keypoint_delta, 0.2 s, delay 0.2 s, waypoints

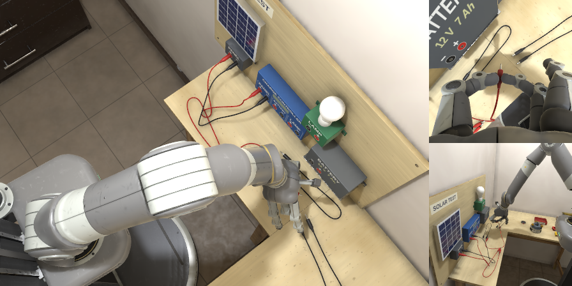R 218 1273 259, 40 91 -4, -21 5 -98, 3, tips 0 -15 158, 30 95 176, 0 11 161, -30 95 177. Base. Camera 1388, 0 95 30, 100 0 0

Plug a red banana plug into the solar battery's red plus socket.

R508494468485492565493501574t500521486i500500500m500467474r500500500 B500500500
